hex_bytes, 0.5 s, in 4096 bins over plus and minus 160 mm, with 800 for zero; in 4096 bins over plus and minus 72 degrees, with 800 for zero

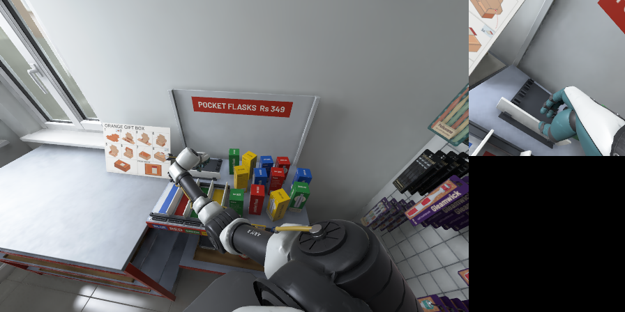R -180 595 598, 1 99 12, 14 -12 98, 14, tips 15 32 124, 23 61 125, 6 61 125, -10 40 66, -22 39 60. Base. Head -40 40. Camera 674, 0 65 76, 100 0 0

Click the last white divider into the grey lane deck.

7E97FE800800800800DC2800800800800800800800800800800800800800800800800800800800800
